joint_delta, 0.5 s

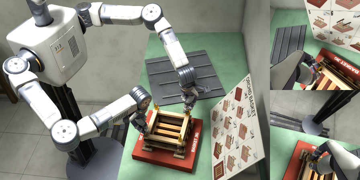R joints 69 22 -83 90 -99 88 72, 515 -53 175, 47 0 -88, -88 12 -46, 10, tips 17 33 125, 23 56 125, 6 61 126, -10 42 58, -21 41 53. L joints 91 18 -119 62 -81 74 -59, 635 135 175, -15 -45 -88, -14 -87 47, 7, tips 15 -35 124, 24 -61 125, 6 -54 124, -10 -41 60, -21 -40 54. Torso joints 845. Base. Camera 968 -679 1198, -43 57 -70, 86 49 -12

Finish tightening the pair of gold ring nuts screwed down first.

R489496514501479480668490t500504499i501501500m500497499r500498505l501498504 L493502507492470475295493t500494498i499505499m500498501r500499499l500500499 B500500500
